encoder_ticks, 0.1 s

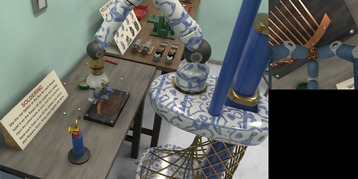R joints -2 35 27 115 -26 36 24, 433 172 61, -1 0 -100, 92 39 -1, 16, tips 0 -17 132, 14 7 132, -13 7 132. Torso joints 541. Base. Camera 59 994 821, 20 -77 -61, -95 -30 6
2020,2450,2355,3362,1751,2457,2319,16,0,-17,132,14,7,132,-13,7,132,541,0,0,2048

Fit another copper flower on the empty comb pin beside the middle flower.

2005,2472,2337,3364,1736,2432,2332,1,0,-15,131,10,4,129,-10,6,130,541,0,0,2048
